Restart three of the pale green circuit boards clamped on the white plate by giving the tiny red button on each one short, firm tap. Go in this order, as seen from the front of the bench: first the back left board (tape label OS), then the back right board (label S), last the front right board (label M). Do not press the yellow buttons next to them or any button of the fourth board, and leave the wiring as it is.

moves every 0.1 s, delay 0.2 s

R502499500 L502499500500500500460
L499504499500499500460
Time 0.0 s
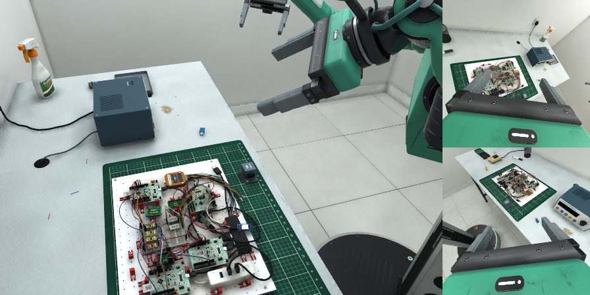C538 R528588511471561426405489528110e615612568 L515559365426556537526473593110e600577279

L495511498499497499460
L489524495497494498460
L483537491496492497460
L479546489496490497460
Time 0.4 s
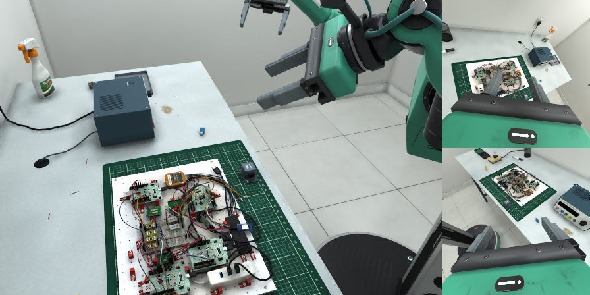C538 R528588510471561426405489528110e615612568 L514563365426557535523473594051e600576279

L478550488495488496500
L479552488495488496500e489492502
L479553488495488496500e483495502
L480553489495488496500e477495503
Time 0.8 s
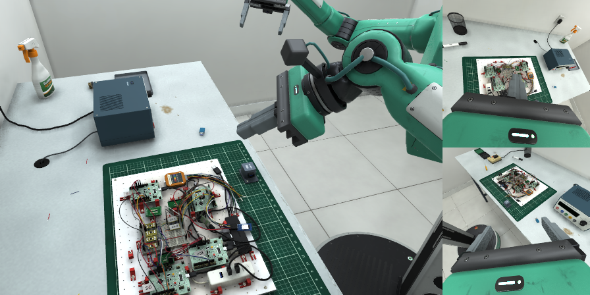C538 R528588510471561426405489528110e615612568 L504583360425563519507478597000e602572279

L481552489495488496500e472496505
L482553490495488496500e468500505
L482553490495488496500e464503507
R501499501 L483553490495488496500e462507508
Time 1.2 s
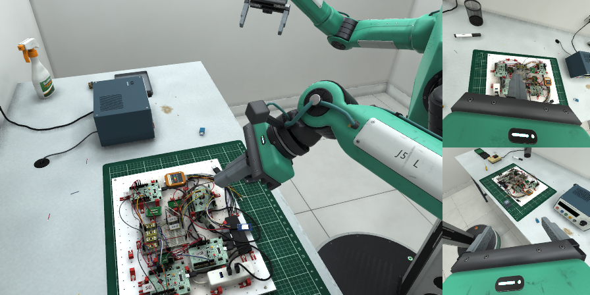C538 R528588510471561426405489528110e615612568 L496606355427569503490485598000e594570280

L484554490495488496500e461513509
L486552491495488496500
L487551492495489496500
L490543493496491497500
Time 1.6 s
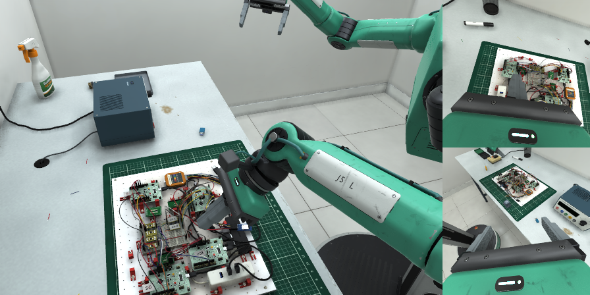C538 R528588511471561426405489528110e615612568 L488629351433573486472493596000e580573283

L494530495497493498500
L498515498498496499500
hold
L501499500
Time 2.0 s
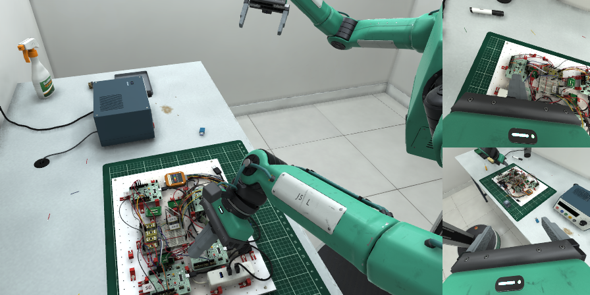C538 R528588511471561426405489528110e615612568 L484645348438574474461500592000e568578287

hold
hold
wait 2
L502497501
hold
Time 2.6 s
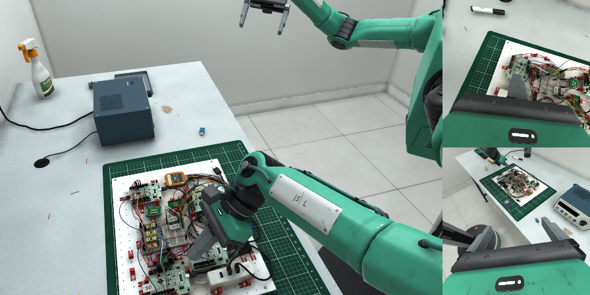C538 R528588511471561426405489528110e615612568 L484646348438574474461500592000e566578287

hold
hold
L499502499
L496506498500501500500
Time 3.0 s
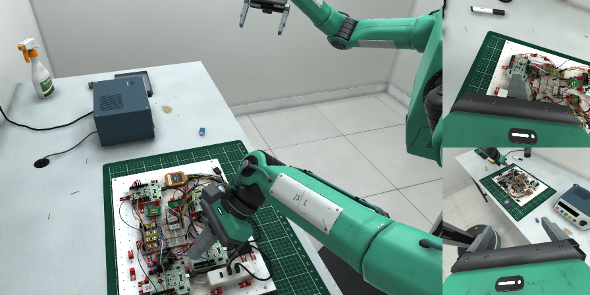C538 R528588511471561426405489528110e615612568 L484645348438574474461500592000e566578287

L491512496
L487517494500501500500
L484521492500501500500
L483521492
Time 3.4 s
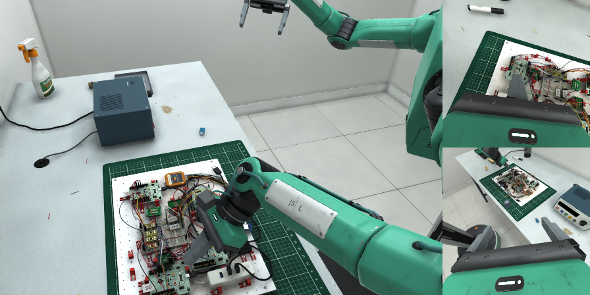C538 R528588511471561426405489528110e615612568 L481649347438574474462500592000e566579288

L487516495
L491511497
L496509499
L500510500
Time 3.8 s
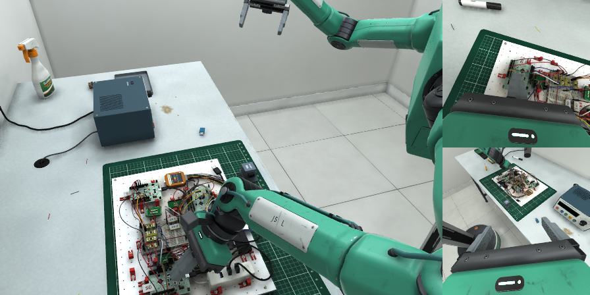C538 R528588511471561426405489528110e615612568 L474658344438575475462500593000e562581289

L501506500
hold
L502497500
L504490501
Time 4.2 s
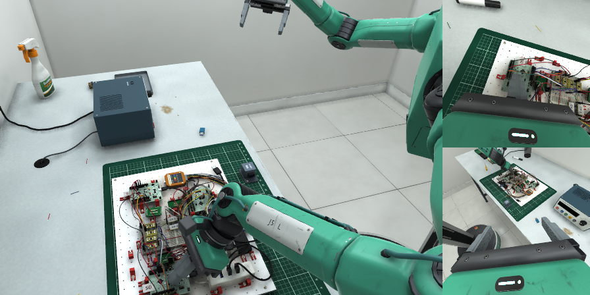C538 R528588511471561426405489528110e615612568 L473660343438574475462500593000e561582290

L512481504
L521473508
L527467517
L526466525500501500500
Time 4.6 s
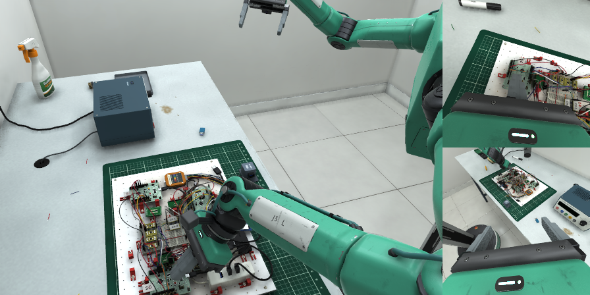C538 R528588510472561426405489528110e615612568 L476655344438574475462500593000e562581289

L512476538499502501500
L495489548499503501500
L483497555500503501500
L480500555500503501500
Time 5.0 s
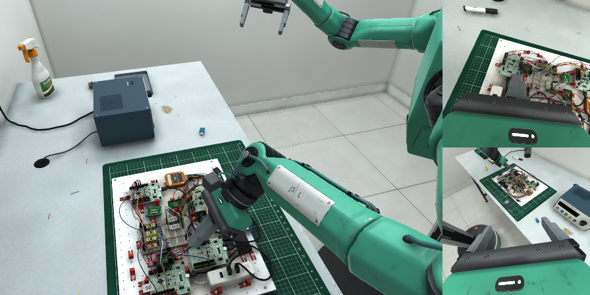C538 R528588511471561426405489528110e615612568 L483644357437574476464500593000e562581289

R503499500 L481500554499504502500
L482500554499504502500
L481500554500503502500e461523543
L480501554500503502500e464519544
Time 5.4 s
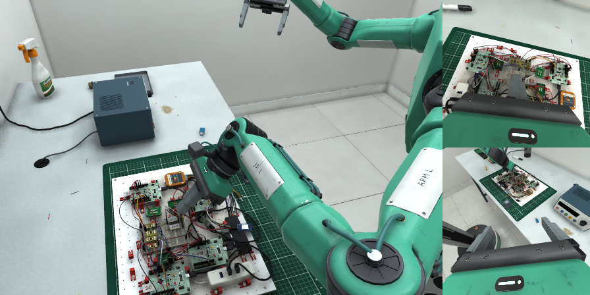C538 R528588511471561426405489528110e615612568 L474644379434572478469501595000e544593302

L481504552e467517547
L483506548
L488506536
L493503524
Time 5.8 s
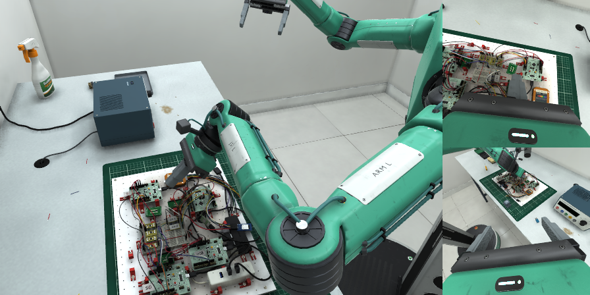C538 R528588511471561426405489528110e615612568 L465646401432571480472501596000e529602320

L497501511
hold
R501499500 L501499500
hold
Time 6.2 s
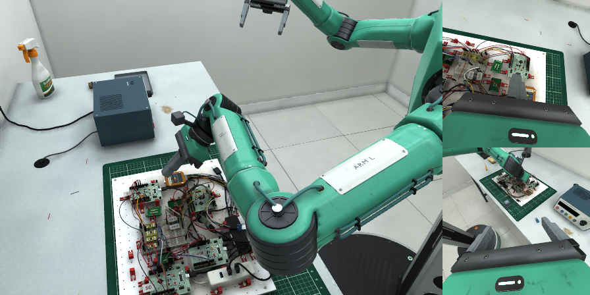C538 R528588511471561426405489528110e615612568 L462647410432571480472501596000e523605331

hold
L498501499
L494503498
L488508496500501500500
L483512495
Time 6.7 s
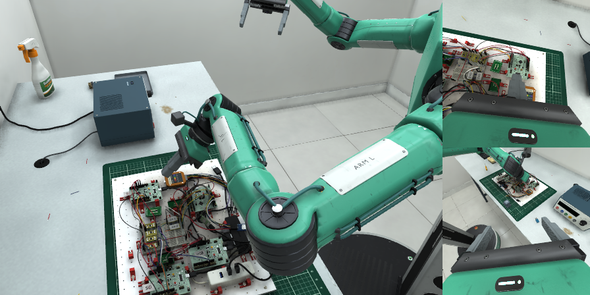C538 R528588511471561426405489528110e615612568 L461648410432571480472500596000e523605331

L481516494
L482517495
L486515496
L491511498
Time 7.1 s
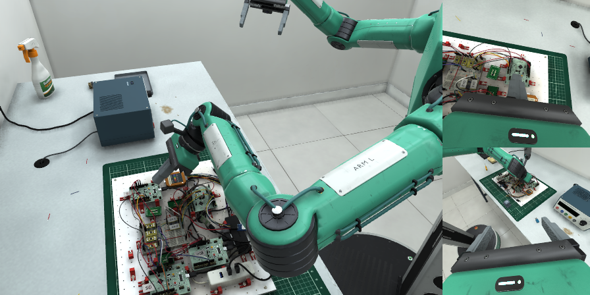C538 R528588511471561426405489528110e615612568 L455653408432571481473500596000e523607331

L496509499
L500509500
L501506499
hold
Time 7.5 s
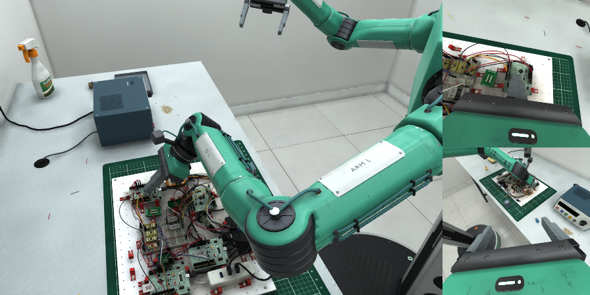C538 R528588511471561426405489528110e615612568 L450659407432571481473500596000e523608332

L502497500
L504490500
L511482502
L519476504
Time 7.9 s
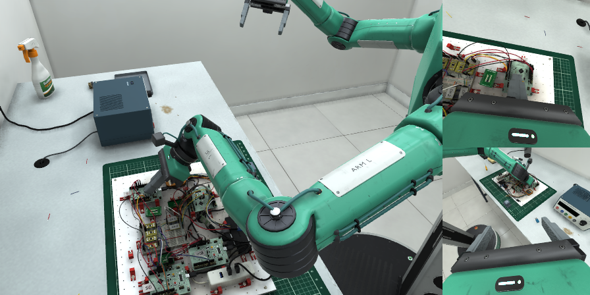C538 R528588511471561426405489528110e615612568 L450659407432570481473500596000e523609332

L529471508500499500500
L535469510500497500500
L540475510498491501500
L541484510497486501500
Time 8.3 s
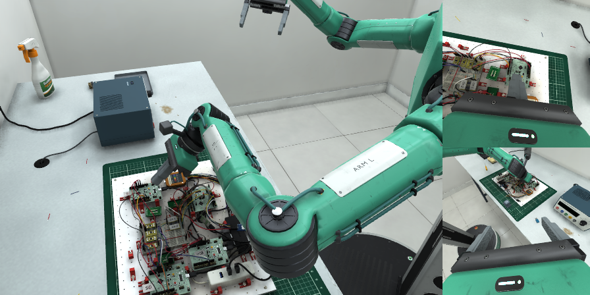C538 R528588511471561426405489528110e615612568 L457651409432571481473500596000e523606331

L540493509496483501500
L537499509496483501500e487504533
L536504511497485500500e483480531
L536505511497488500500e480456532
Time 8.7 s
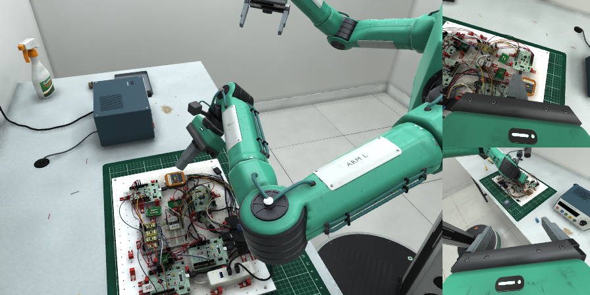C538 R528588511471561426405489528110e615612568 L473643413435569467457502590000e520608338

L530505508498492501500e485460527
L523506505e492479519
L514505503e497494511
Le498497505
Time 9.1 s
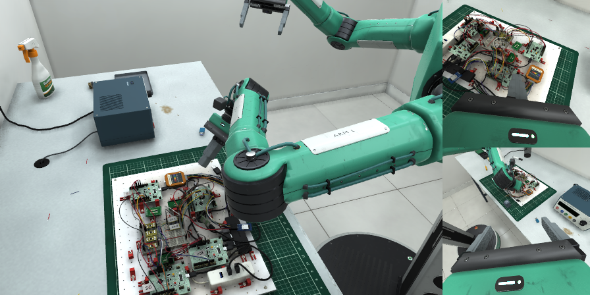C538 R528588511471561426405489528110e615612568 L486646417441567454442505582000e513596350

hold
hold
L501500499
L498508495499499500500e500499500
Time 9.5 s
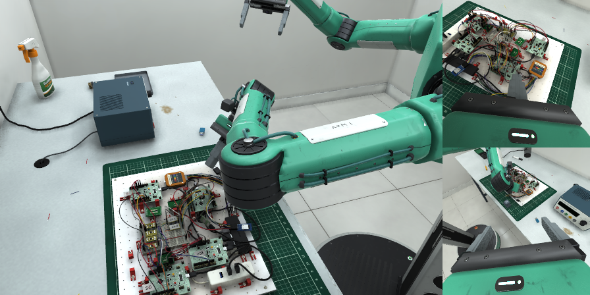C538 R528589511471561426405489528110e615613568 L489647417442567454442505581000e512593352

L494516491e500495499
L493520489500499500500e500492496
L495519487e500490497
L498513486
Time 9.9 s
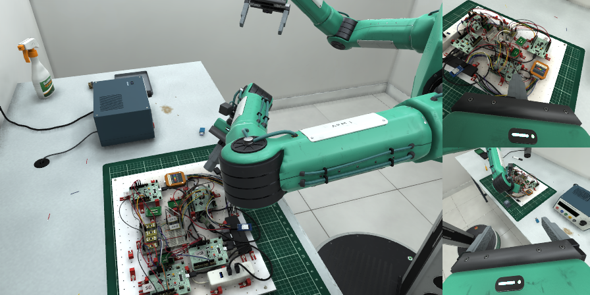C538 R528588511471561426405489528110e615612568 L488651416442567453441506580000e512592352

L499508484
L497505484
L494504486
L496506492
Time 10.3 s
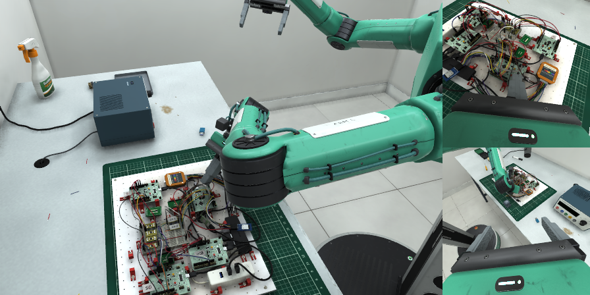C538 R528588511471561426405489528110e615612568 L486657410442567453440505580000e513590348

L499508497
L501506501
L501503501
L501499500
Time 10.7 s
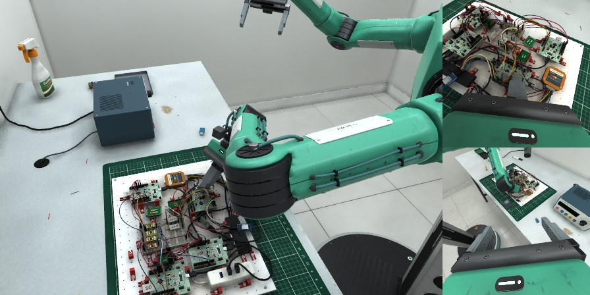C538 R528588511471561426405489528110e615612568 L485659406442567453440505580000e514591345

L501494501
L504492505
L508493511
L508493515
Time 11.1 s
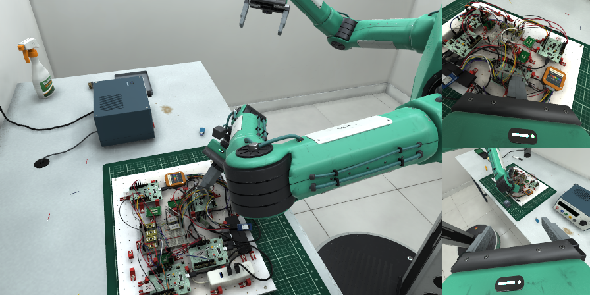C538 R528589511471561426405489528110e615612568 L485659406442567453440506580000e514591345

L505491517
L505486516e494487519
L508480514500500500540e494476519
Re499499499 L512470516500501500540e495465521
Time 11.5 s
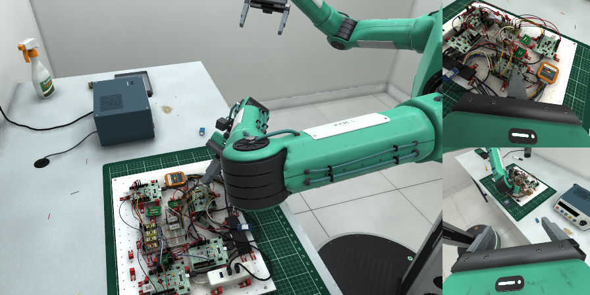C538 R528588511471561426405489528110e615612568 L487656412442567453441505580000e513590350

L515463518500500500540e496455524
L517458517500500500540e500446527
L517457515500500500540e504444524
L516459512500500500540e508447520
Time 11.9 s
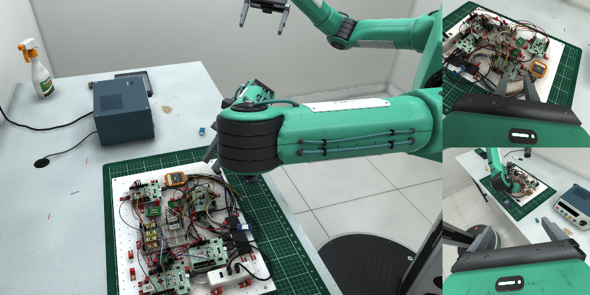C538 R528588511471561426405489528110e615612568 L491645418442567453441505580041e511576358

L514463510500500500529e508459515
L510473507e507473511
L507483504e505483507
L504492501
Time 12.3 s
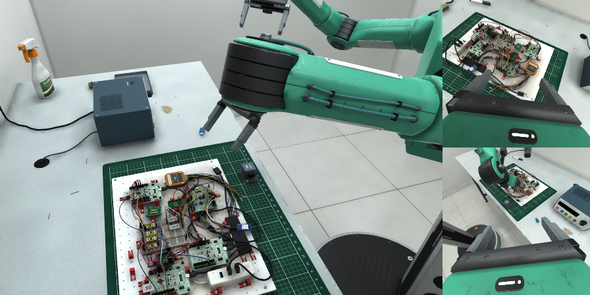C538 R528588511471561426405489528110e615612568 L497628424442567453441505580110e513555366

hold
hold
hold
hold
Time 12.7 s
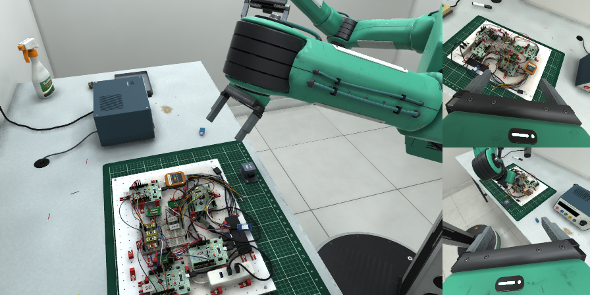C538 R528588511471561426405489528110e615612568 L498624425442567453441505580110e515550367

hold
hold
hold
hold
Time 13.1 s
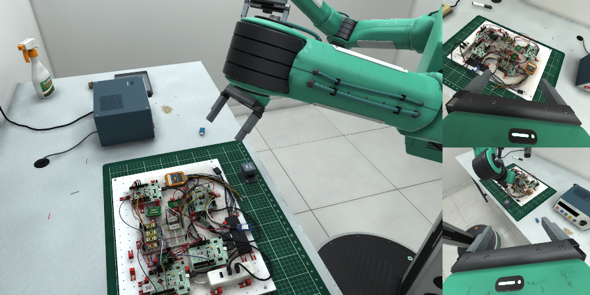C538 R528588511471561426405489528110e615612568 L498624425442567453441505580110e515550367

hold
hold
hold
hold
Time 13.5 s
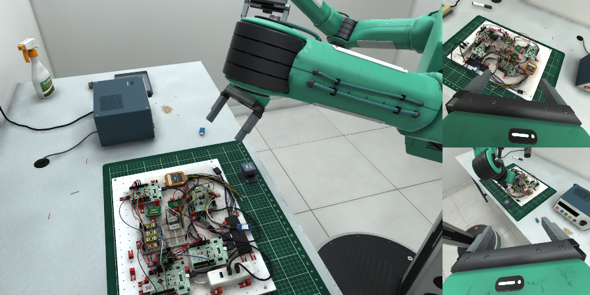C538 R528588511471561426405489528110e615612568 L498624425442567453441505580110e515550367

done
